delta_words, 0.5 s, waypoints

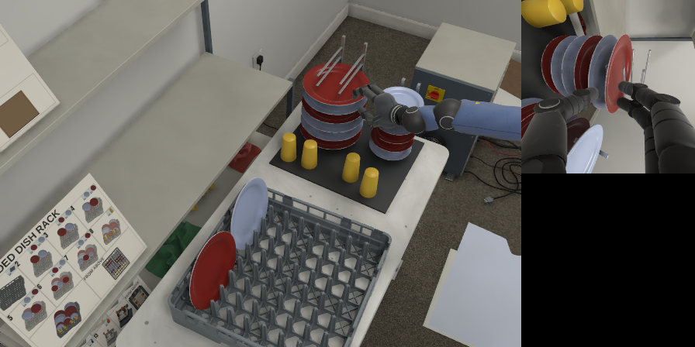R 320 1207 1363, -43 44 79, -22 -90 38, 32, tips 0 -28 176, 15 26 178, -15 26 178. Base. Camera 2219, -1 75 66, 100 1 0

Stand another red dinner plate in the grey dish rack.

R left 8 down 9 away 14 close 9t500504500i500496500m500495500 B500500500
